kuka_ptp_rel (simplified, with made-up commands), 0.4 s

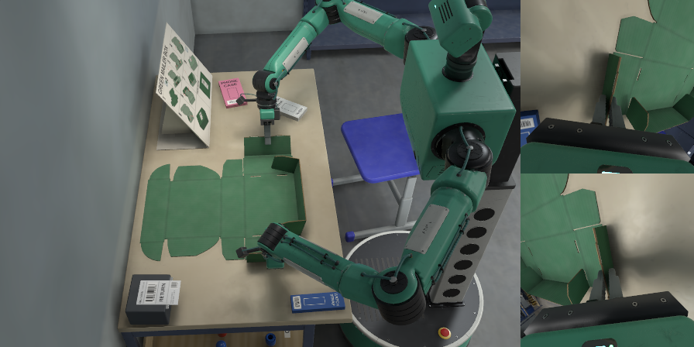R joints 84 56 -105 103 -79 53 -140, 558 -231 64, 1 42 -91, 0 -91 -42, 8. L joints 81 57 -102 102 101 -56 38, 560 246 60, 0 -41 -91, 0 -91 41, 7. Torso joints 688. Base. Camera 593 1193 1441, 0 -68 -74, -100 3 -3

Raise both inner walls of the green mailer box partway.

R: PTP_REL {A1 -0.41, A2 0.56, A3 -0.17, A4 -0.51, A5 -0.34, A6 0.21, A7 -0.86}
R: GRIP(0.2)
L: PTP_REL {A1 -0.10, A2 0.39, A3 -0.23, A4 -0.40, A5 -0.62, A6 -0.62, A7 -0.22}
L: GRIP(0.1)
